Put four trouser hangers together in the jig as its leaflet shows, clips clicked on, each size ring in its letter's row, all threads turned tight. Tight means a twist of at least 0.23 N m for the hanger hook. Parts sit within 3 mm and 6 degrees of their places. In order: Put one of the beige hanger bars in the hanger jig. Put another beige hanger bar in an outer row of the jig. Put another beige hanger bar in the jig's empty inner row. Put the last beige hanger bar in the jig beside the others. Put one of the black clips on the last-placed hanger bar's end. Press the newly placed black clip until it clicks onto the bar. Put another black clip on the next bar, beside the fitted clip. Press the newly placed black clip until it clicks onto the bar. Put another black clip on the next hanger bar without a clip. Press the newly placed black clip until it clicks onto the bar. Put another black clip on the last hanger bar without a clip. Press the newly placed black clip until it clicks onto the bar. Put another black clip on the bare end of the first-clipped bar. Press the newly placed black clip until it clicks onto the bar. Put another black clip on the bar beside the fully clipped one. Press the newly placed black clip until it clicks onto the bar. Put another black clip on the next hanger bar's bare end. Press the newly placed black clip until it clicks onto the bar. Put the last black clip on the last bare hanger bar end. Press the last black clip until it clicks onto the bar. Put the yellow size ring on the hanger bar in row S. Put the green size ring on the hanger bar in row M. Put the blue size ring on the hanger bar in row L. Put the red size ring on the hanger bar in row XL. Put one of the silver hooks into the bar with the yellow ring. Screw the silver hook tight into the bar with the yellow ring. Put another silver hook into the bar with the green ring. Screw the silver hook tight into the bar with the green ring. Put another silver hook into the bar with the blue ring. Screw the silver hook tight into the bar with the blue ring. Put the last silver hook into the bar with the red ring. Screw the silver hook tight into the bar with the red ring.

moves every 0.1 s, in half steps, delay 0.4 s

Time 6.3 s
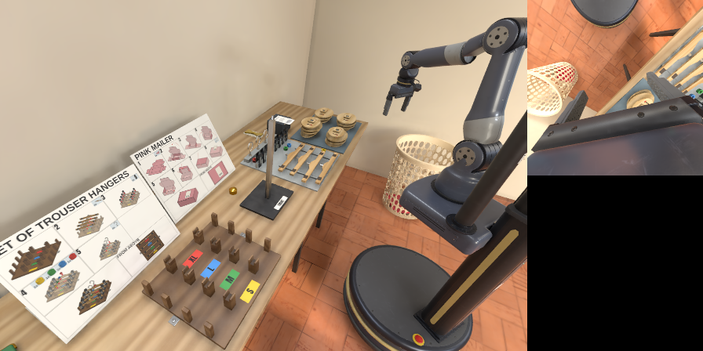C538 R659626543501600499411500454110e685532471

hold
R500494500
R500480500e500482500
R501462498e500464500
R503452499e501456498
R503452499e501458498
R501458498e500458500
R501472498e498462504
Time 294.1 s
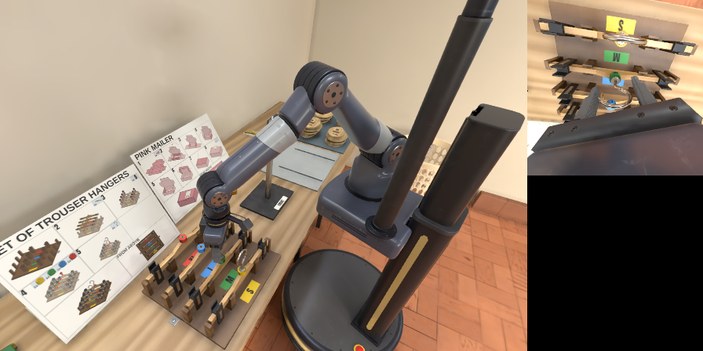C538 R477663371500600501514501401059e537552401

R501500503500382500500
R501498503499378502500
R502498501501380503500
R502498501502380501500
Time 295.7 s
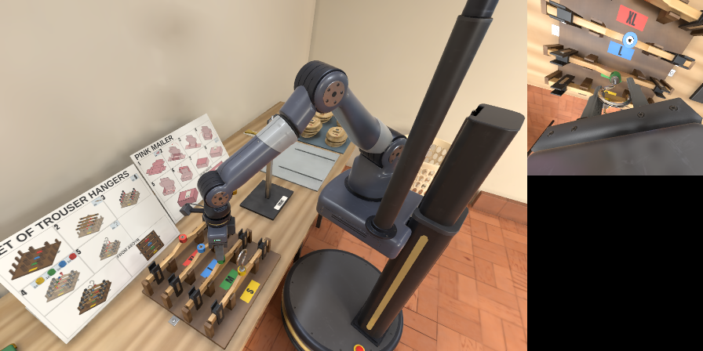C538 R477663371500600499487501599038e537551401

R502500501500596500500
R502498501500616500500
R502498501500620500500
R502498501498620499500
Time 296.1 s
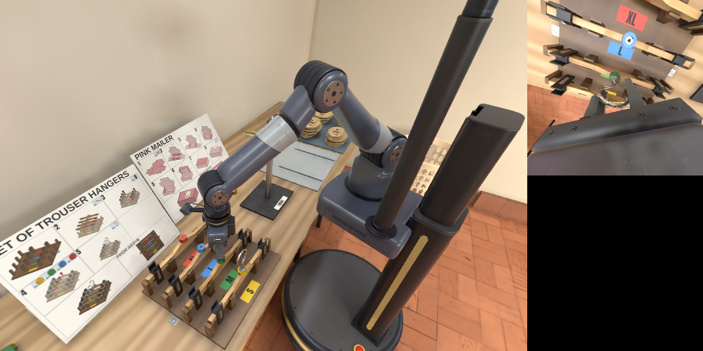C538 R477663371500600499494501600027e537552401

R502498501498622499500
R502500501498618499500
R502500501500620500500
R502500501498622499500
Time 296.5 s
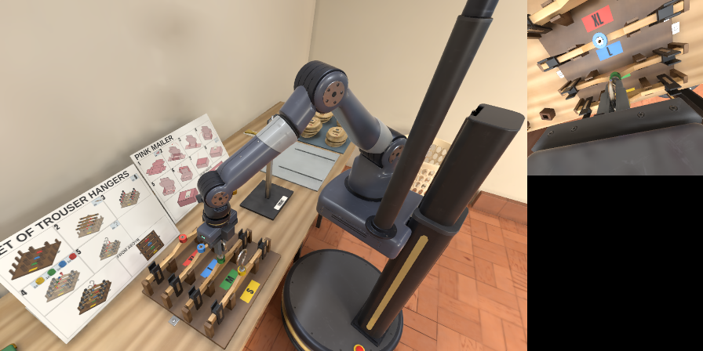C538 R477663370500600500572500570006e537551401

R502500501498620499500
R502500501498622499500
R502500501498622499500
R502500501498622499500
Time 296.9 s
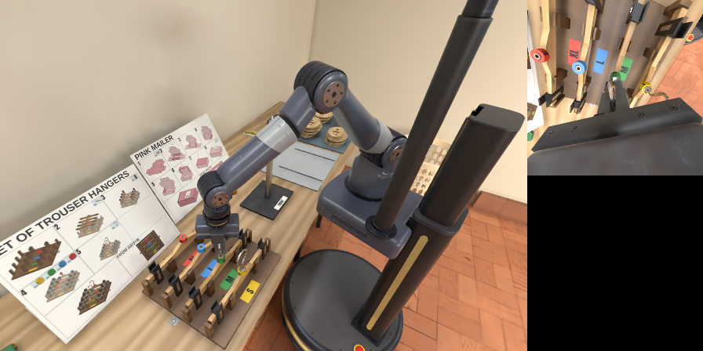C538 R477663370500600501599500489005e537552401

R502500501498622499500
R502498501500622500500
R502498501499618502500
R502498501497620501500
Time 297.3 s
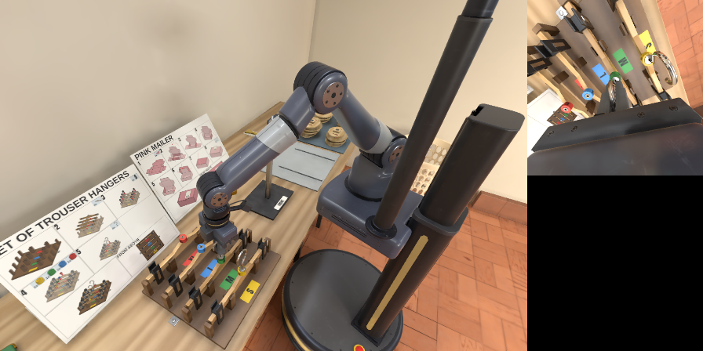C538 R477663370501600501553500415005e536552401

R502498501498620499500
R502498501498620499500
R502498501500622500500
R502498501500622500500
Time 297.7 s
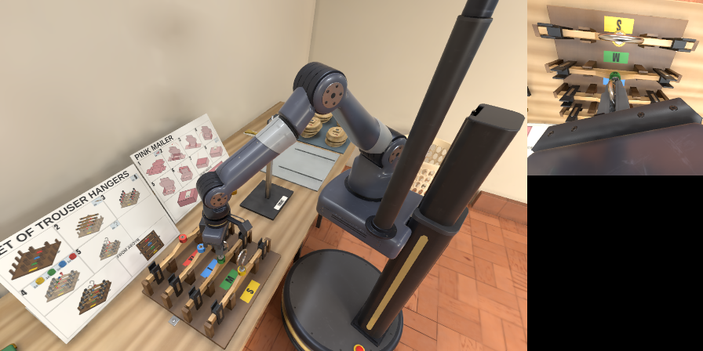C538 R477663370500600501466501406005e536552401

R502498501498620499500
R502498501498622499500
R502498501498614499500
R502498501500570500500
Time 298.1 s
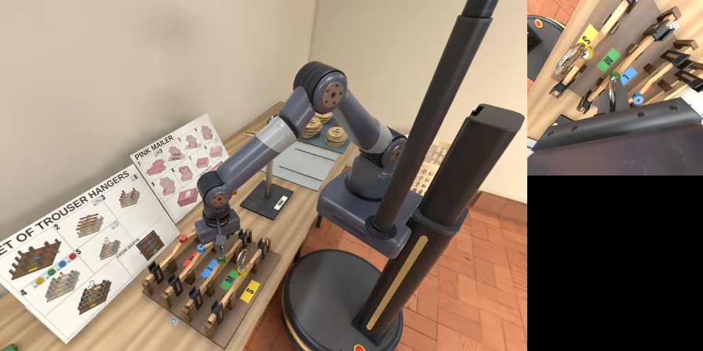C538 R477663371500600500405500468005e536552401

hold
R502498501500504500500
hold
R502498501500500500530
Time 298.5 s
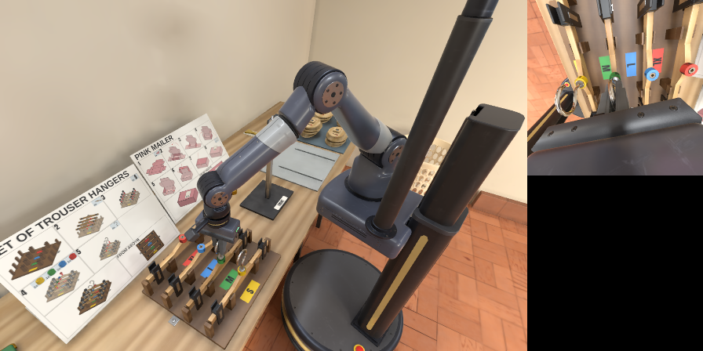C538 R477663371500600500412500548005e536552401

hold
hold
hold
hold
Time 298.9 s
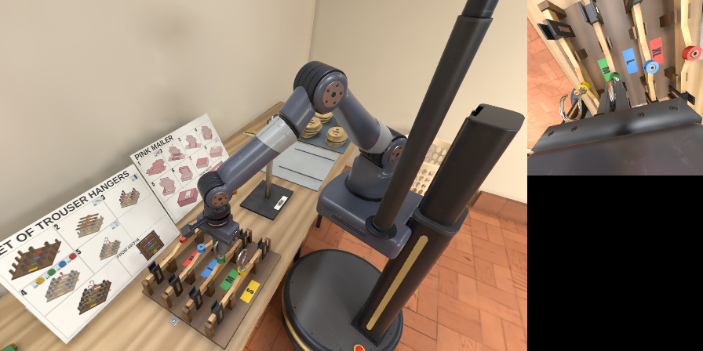C538 R477663370500600500415500552006e537552401

hold
R502498501500492500523
R502498501500450500500
R502500501500406500500
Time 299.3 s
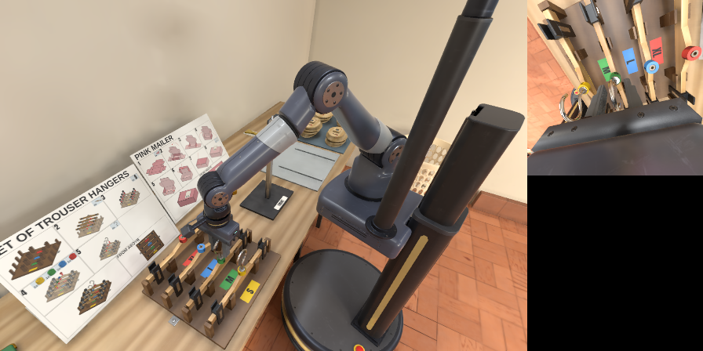C538 R477663370500600500415500552035e537552401

R501500503500384500500
R501498503500382500500
R502498501499378502500
R502498501499378502500
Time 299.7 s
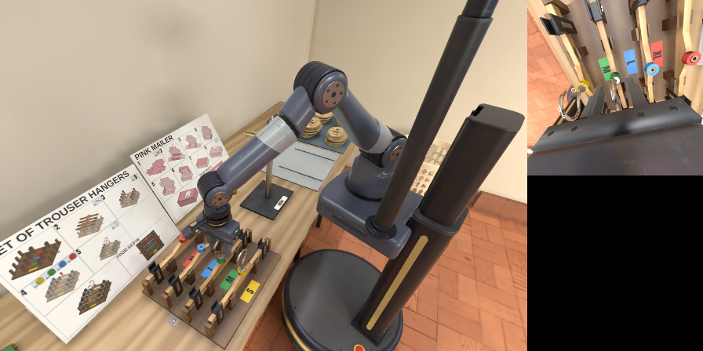C538 R477663370500600500404500529052e536552401

R502498501502380501500
R499498502502380501500
R502500501500378500500
R502500501500380500500
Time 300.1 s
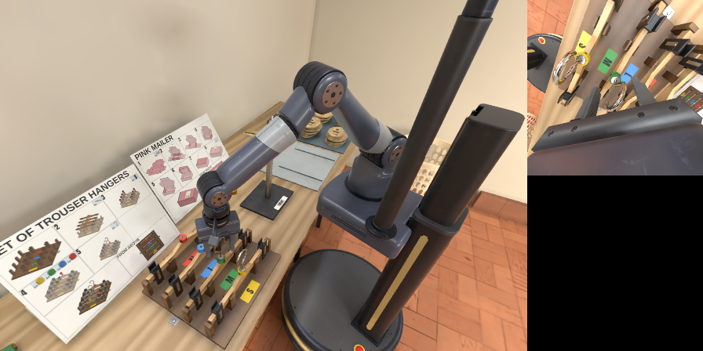C538 R477663370500600500417500444058e536552401

R502498501502382501500
R502498501502378501500
R502498501500380500500
R501500503500380500500
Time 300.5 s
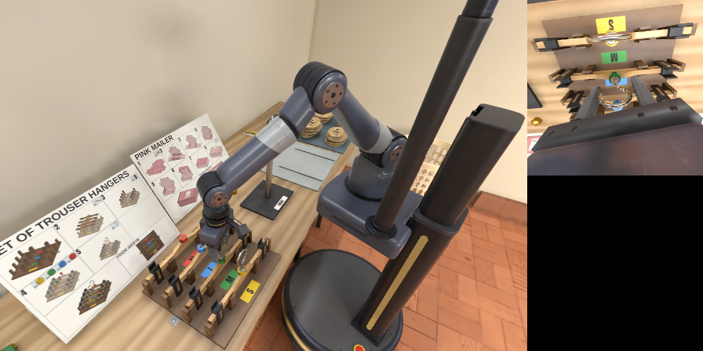C538 R477663370501600500481500402058e536552401

R501500503499382502500
R502498501501380503500
R502498501502380501500
R502498501502380501500
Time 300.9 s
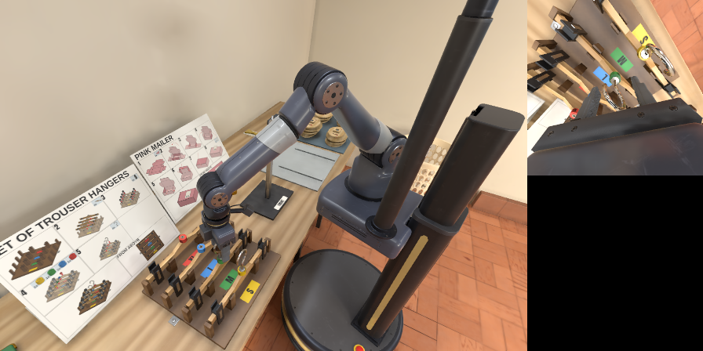C538 R477663370501600500573500432058e536552401

R500498500500380500500
R500498500500382500500
R502500501499382502500
R502500501499380502500
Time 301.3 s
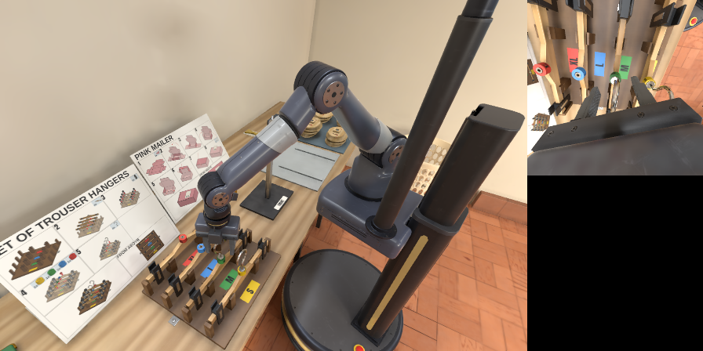C538 R477663371500600501600500504058e537552401

R502498501502380501500
R501498503502388501478
R502498501499428502500
hold
